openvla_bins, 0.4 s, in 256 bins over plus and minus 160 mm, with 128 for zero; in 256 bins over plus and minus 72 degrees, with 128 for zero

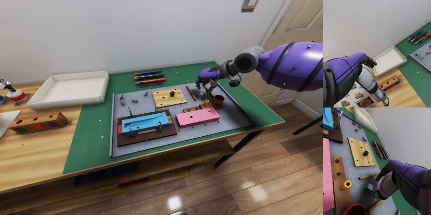R 208 -92 572, 9 51 85, -80 -47 37, 17, tips 15 24 124, 15 69 125, 6 43 75, -10 40 66. L -434 -84 208, 0 67 74, 24 72 -65, 96, tips 15 12 123, 21 -106 124, 4 -106 125, -13 -107 122. Base. Head -14 48. Camera 426, 0 -67 -74

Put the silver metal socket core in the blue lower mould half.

128 138 139 128 129 129 46 128 128 128 128 128 128 128 128 128 128 128 128 128 128 128 128 128 128 255 128 128 128 128 128 128 128 128 128 128 128 128 128 128 128 128 128
